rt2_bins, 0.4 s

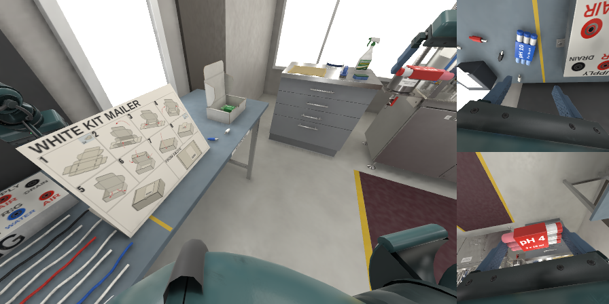R 445 -605 346, 37 -28 -89, 59 81 -1, 105. L 586 437 148, 41 22 -89, -49 87 -1, 83. Base. Camera 112 -17 448, 74 -15 -66, -19 -98 0

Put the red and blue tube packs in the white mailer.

0 128 128 128 128 128 128 21 145 113 85 128 128 125 64 128 128 128
